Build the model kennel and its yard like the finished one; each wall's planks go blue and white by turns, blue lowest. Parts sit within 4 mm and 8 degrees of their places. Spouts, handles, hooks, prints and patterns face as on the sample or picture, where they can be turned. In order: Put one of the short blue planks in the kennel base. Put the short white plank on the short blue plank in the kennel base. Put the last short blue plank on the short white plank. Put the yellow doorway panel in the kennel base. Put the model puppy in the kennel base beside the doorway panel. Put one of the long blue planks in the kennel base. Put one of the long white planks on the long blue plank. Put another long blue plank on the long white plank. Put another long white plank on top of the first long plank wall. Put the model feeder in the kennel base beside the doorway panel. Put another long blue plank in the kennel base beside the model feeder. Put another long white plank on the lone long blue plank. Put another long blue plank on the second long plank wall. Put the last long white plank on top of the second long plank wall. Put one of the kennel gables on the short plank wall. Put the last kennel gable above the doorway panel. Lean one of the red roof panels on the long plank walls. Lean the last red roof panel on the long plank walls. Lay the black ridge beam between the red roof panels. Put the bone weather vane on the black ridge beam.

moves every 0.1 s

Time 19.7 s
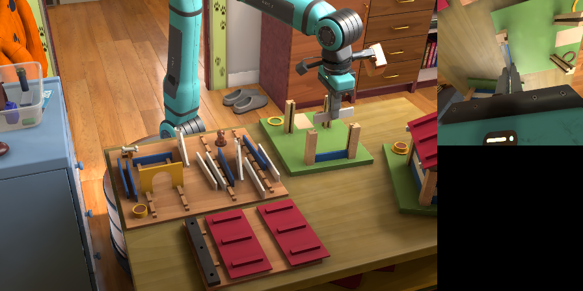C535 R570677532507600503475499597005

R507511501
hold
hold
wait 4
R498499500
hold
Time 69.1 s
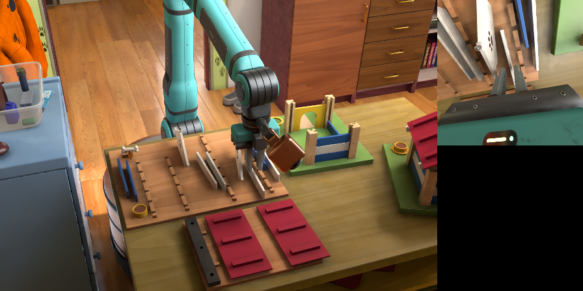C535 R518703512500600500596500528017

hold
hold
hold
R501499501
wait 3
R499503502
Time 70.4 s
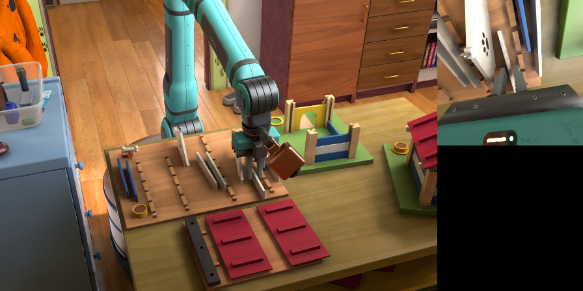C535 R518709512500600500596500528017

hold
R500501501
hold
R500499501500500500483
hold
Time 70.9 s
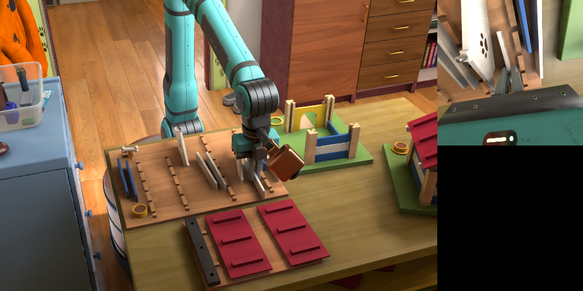C535 R519710512500600500596500528005

hold
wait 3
R499491501
R500481501
R501464502
R505452505
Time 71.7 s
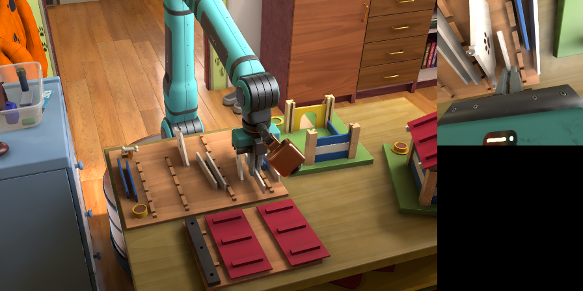C535 R519705512500600500596500528005

R516447512
R528449520
R539457527499500500500
R545463531
R548470534499501499500
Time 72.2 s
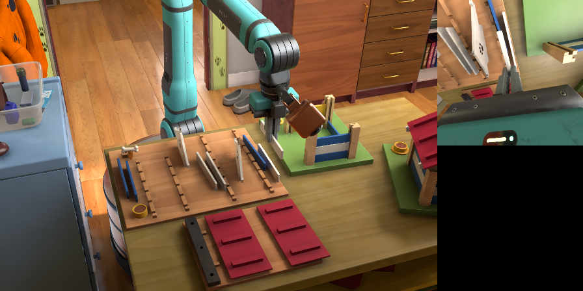C535 R531684521500600499596500528005

R550474535499501499500
R551478535499501499500
R552481536499501499500
R553486537499501499500
R554489537499501499500
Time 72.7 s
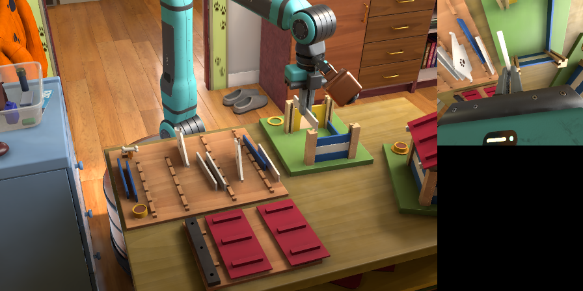C535 R554675537500600497596501526005

R554493538499501499500
R554498537499501499500
R549505534499501499500
R541511528
R527515519
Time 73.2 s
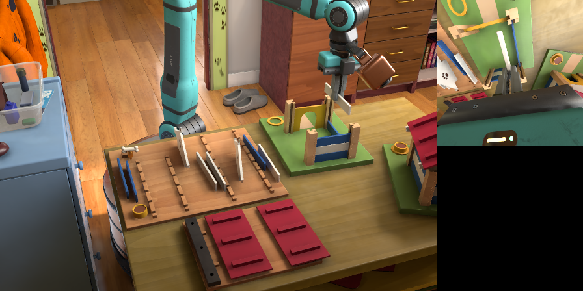C535 R576675552501600495597501525005

R514515511500500499500
R505510504
hold
hold
hold
hold
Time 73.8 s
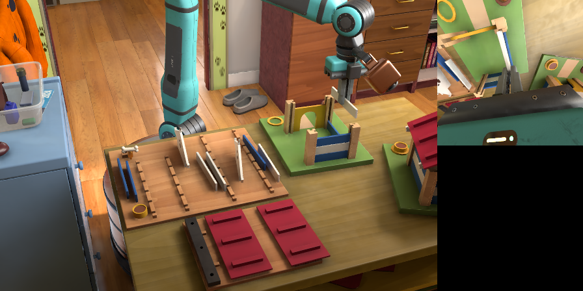C535 R580679555501600495597500525005

hold
R498499501
R497499500
hold
R498499500
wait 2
R499503500
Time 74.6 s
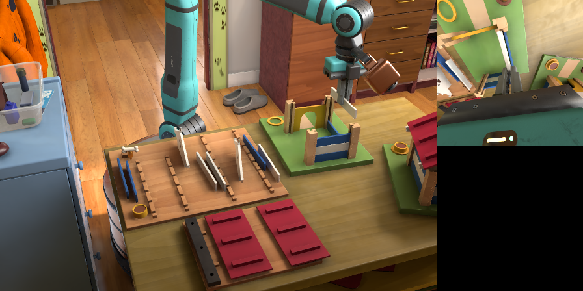C535 R580679555501600495597500525005

R499506500
R499508500499500499500
R499507501
R499505502
R498504503501500500500
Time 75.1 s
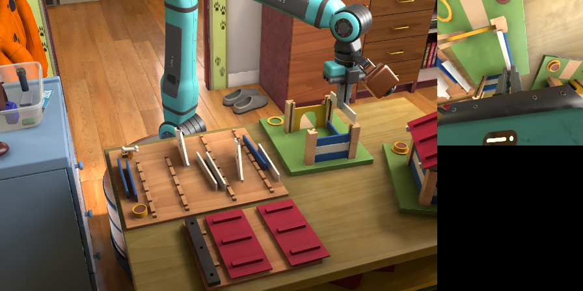C535 R580683555502600494597499525005

R498504502502500501500
R498505501504500501500
R499509500504500501500
R499513500504500501500
R499520500
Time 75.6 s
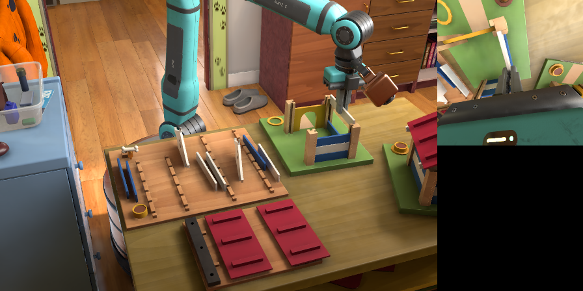C535 R580687555500600499597500525005

R499527500
R499532500
R499532500
R499525500
R499515501500500500512
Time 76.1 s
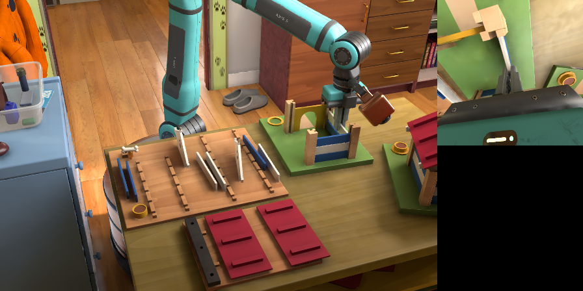C535 R580700555500600500597500525005

R499506501
hold
hold
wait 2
R498491500
R498482500
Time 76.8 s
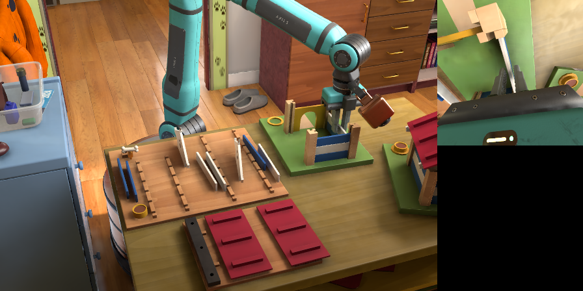C535 R580701555500600500597500525017

R494470500
R488464500
R472466499500499500500
R456474498500498500500
R443484496500497500500
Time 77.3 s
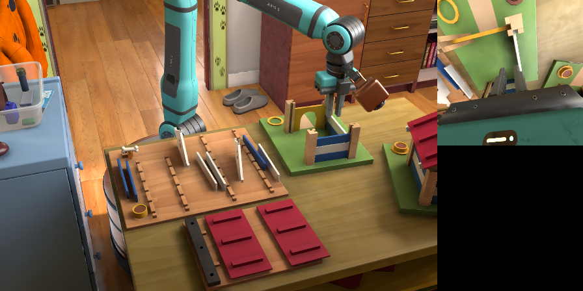C535 R574689555500600500597500525017

R438492496500497500500
R436499496500496500500
R436504496500496500500
R436508496
R437511496500497501500
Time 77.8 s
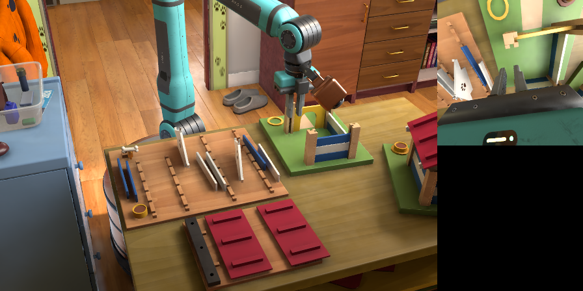C535 R544688552501600501595499531017

R438516496500497501500
R440520497500497501500
R447525497499497501500
R457527498
R472525498499498501500
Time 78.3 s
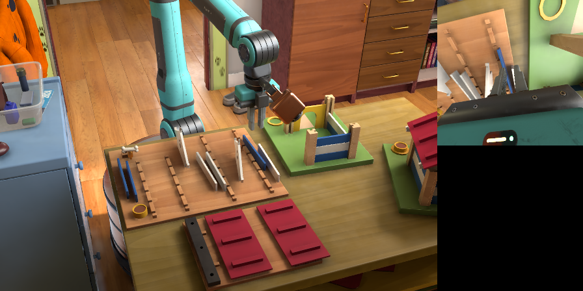C535 R519697550501600500594499535017

R485520499
R494511500
hold
R499500501500500500500
hold
hold
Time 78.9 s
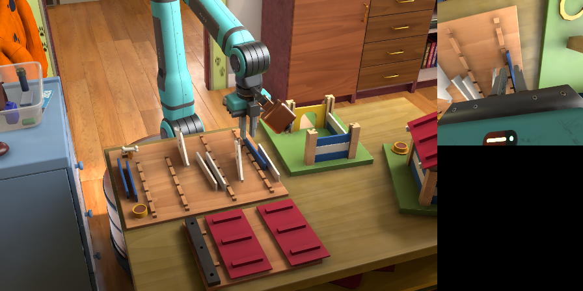C535 R515703550500600500593500536017

hold
hold
R500499501
R501499501
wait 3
R499503501
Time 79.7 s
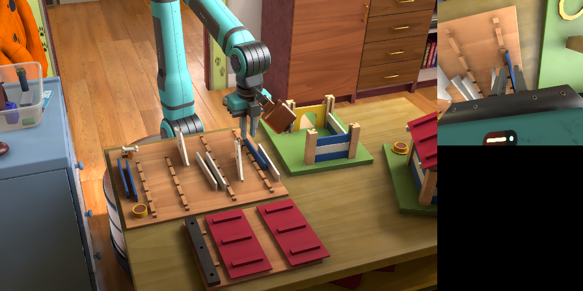C535 R516703550500600500593500536017

R499509502
R499515502
R500517502
R500514501
R500510501
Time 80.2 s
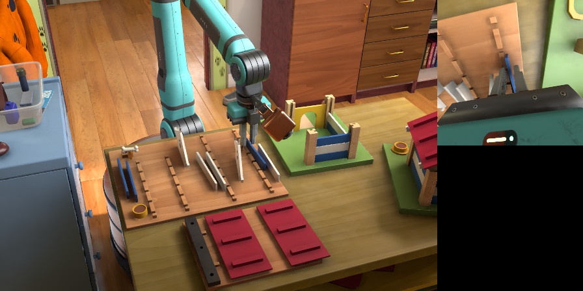C535 R516709550500600500593500536017

hold
hold
hold
R500499500500500500483
hold
hold
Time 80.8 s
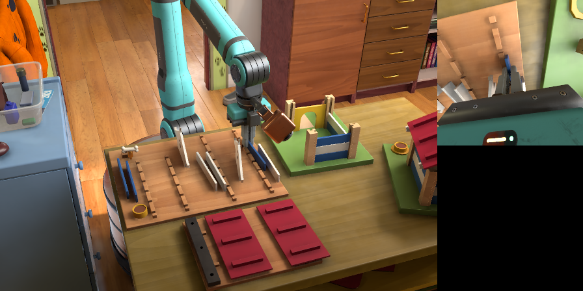C535 R516710550500600500593500536005

R499499501
hold
hold
R500490501
R500480501
R502462501
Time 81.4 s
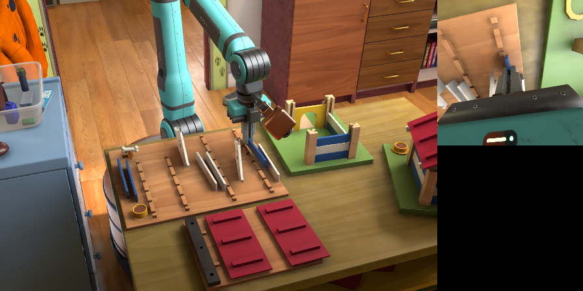C535 R516706550500600500593500536005

R506450502
R517443505500501500500
R530444509501502500500
R542450512
R551458513502503500500
